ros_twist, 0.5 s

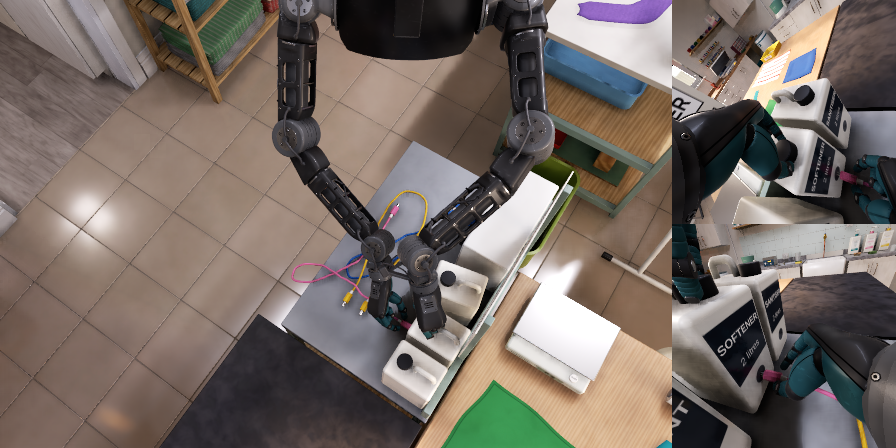R 677 28 56, 32 57 -76, 87 -50 0, 10, tips 15 29 124, 15 65 125, 7 43 72, -10 40 66. L 712 89 194, -1 14 -99, -96 -26 -2, 19, tips 11 -24 123, 14 -71 125, 6 -44 66, -10 -42 58. Base. Camera 1067 -32 1638, -38 -8 -92, -8 100 -5

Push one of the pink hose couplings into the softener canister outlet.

right_twist: {linear: {x: -0.004, y: -0.003, z: -0.003}, angular: {x: 0.00, y: 0.00, z: 0.00}}
right_gripper: {position: 0.010}
right_thumb: {thumb_x: 0.000, thumb_y: 0.000, thumb_z: 0.000}
right_index: {index_x: 0.000, index_y: 0.000, index_z: 0.000}
right_middle: {middle_x: 0.000, middle_y: 0.000, middle_z: 0.000}
right_ring: {ring_x: 0.000, ring_y: 0.000, ring_z: 0.000}
left_twist: {linear: {x: 0.000, y: 0.000, z: 0.000}, angular: {x: 0.00, y: 0.00, z: 0.00}}
left_gripper: {position: 0.004}
left_thumb: {thumb_x: 0.000, thumb_y: -0.002, thumb_z: 0.000}
left_index: {index_x: 0.000, index_y: 0.002, index_z: 0.000}
left_middle: {middle_x: 0.000, middle_y: 0.000, middle_z: -0.003}
left_ring: {ring_x: 0.000, ring_y: 0.001, ring_z: -0.001}
cmd_vel: {linear: {x: 0.000, y: 0.000}, angular: {z: 0.000}}
